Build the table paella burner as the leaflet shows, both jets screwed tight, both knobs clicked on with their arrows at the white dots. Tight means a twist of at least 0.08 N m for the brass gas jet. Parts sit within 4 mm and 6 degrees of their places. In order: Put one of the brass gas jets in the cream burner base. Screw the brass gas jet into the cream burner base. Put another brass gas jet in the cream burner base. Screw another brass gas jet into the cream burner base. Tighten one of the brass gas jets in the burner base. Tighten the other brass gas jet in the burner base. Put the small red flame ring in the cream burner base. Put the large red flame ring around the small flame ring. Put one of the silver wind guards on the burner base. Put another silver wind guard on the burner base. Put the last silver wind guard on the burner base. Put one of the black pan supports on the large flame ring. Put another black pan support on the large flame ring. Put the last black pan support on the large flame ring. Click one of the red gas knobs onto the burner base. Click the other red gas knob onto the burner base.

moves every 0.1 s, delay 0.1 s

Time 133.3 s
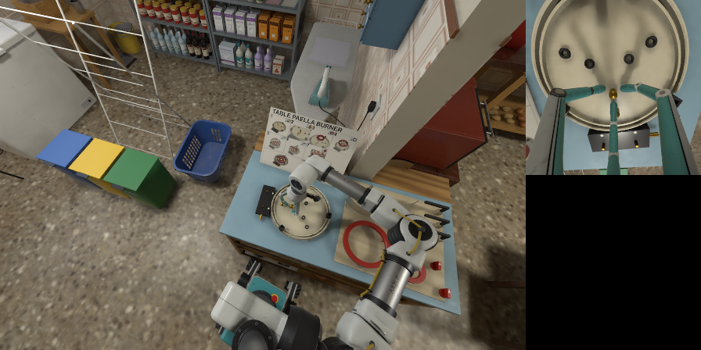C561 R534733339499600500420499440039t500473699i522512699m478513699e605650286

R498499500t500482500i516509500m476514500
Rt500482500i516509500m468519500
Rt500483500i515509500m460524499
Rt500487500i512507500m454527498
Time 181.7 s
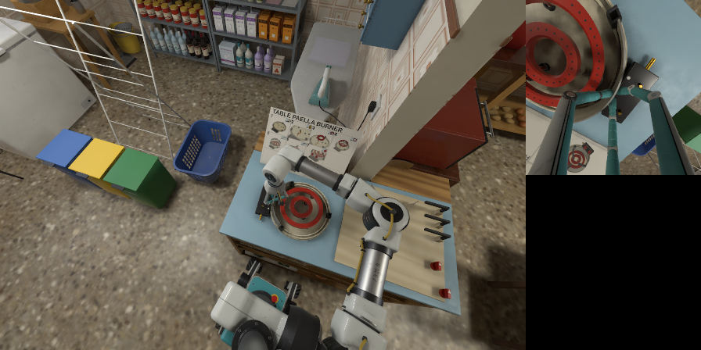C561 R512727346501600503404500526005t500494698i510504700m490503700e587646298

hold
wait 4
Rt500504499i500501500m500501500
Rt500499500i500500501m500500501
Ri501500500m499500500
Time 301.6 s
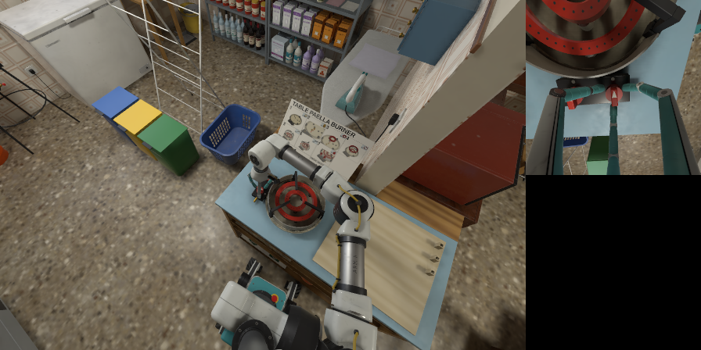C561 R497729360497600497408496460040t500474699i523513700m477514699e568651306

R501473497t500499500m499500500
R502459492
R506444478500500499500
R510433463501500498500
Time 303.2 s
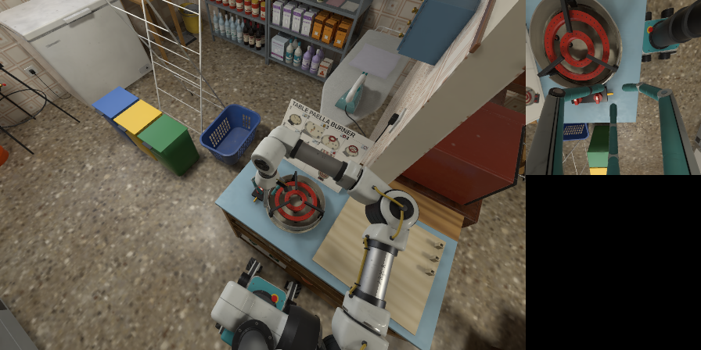C561 R504693336500600499408500460042t500473699i523513700m476514699e583630298

hold
hold
R498500500
hold
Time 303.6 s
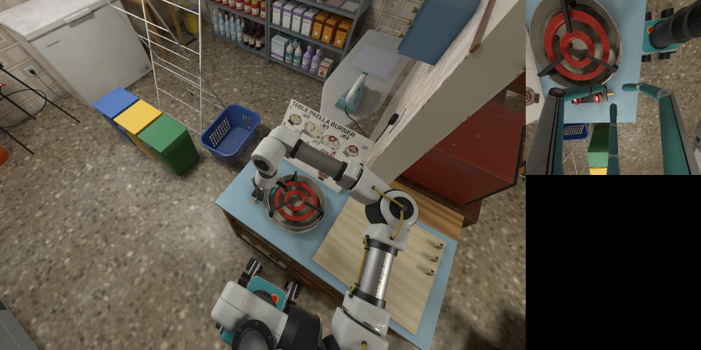C561 R504693336500600499408500460042t500473699i523513700m476514699e583630298

hold
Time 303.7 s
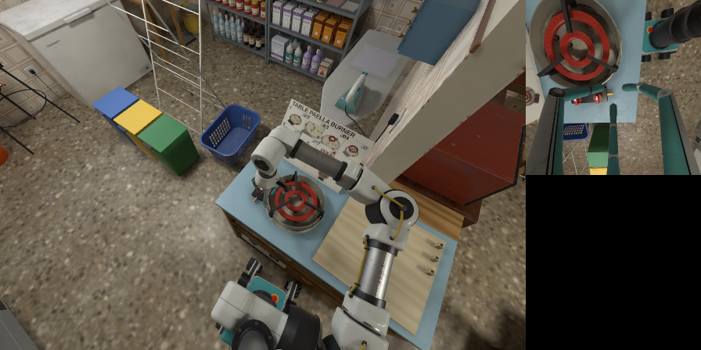C561 R504693336500600499408500460042t500473699i523513700m476514699e583630298

hold
hold
hold
hold
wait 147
done
